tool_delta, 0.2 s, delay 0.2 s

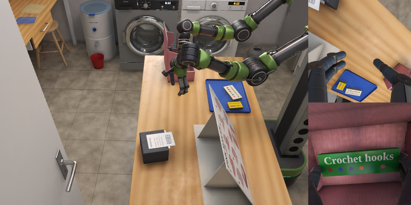R 149 998 1357, -12 99 -1, -8 0 100, 126, tips 0 -88 137, 12 85 139, -12 85 140. L 105 840 977, 0 100 0, -47 0 89, 60, tips 0 39 145, 12 -37 146, -12 -38 146. Base. Camera 1025, 0 69 72, 100 0 0

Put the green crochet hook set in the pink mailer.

R498500516500501500500t500523510i500482507m500480508 L500500500500500500501t500500501i500500500m500500500
